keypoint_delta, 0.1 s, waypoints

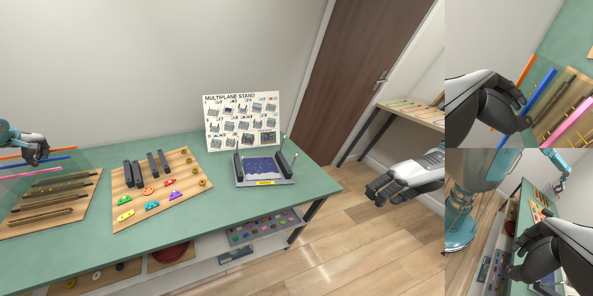R 390 326 204, 0 100 0, -100 0 4, 26, tips 16 26 125, 24 67 126, 6 68 126. L -649 376 391, -32 94 -11, 29 -1 -96, 21, tips 15 -29 124, 23 -64 125, 6 -65 125. Base. Head 4 39. Camera 557, 0 63 77, 100 0 0

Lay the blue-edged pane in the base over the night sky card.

R500500500505501500496501500t500500500i500501500m501500500 L496514498500500496497500504t500500500i500499500m500500500 B501500500 E504502
